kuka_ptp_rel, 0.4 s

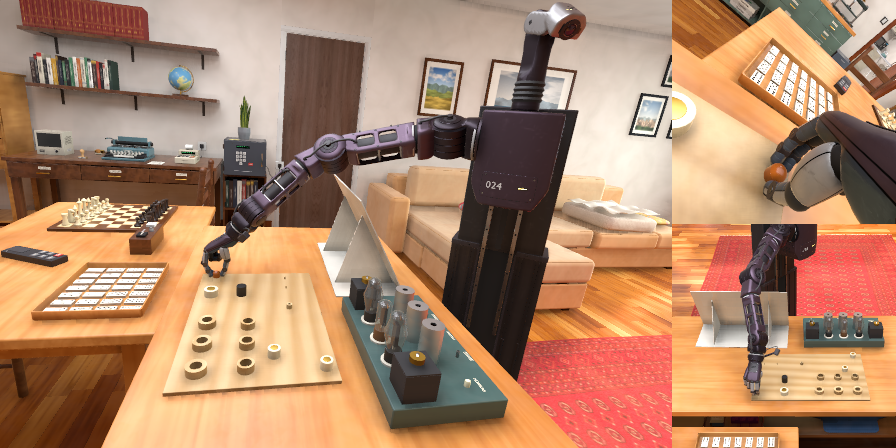R joints 64 70 -116 45 78 -20 66, 401 -674 823, 0 1 -100, 48 -88 -1, 16, tips 13 24 104, 20 53 106, 5 53 105, -8 34 56, -18 33 50. Torso joints 724. Base. Camera 1074 27 1259, -85 -44 -28, -48 88 8

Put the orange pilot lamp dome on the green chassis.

PTP_REL {A1 0.00, A2 0.02, A3 -0.03, A4 0.10, A5 -0.20, A6 0.01, A7 0.23}
GRIP(0.0)
SET_thumb({thumb_x 0.4, thumb_y 3.3, thumb_z -1.1})
SET_index({index_x -0.1, index_y -3.1, index_z -0.5})
SET_middle({middle_x 0.0, middle_y -1.5, middle_z -0.6})
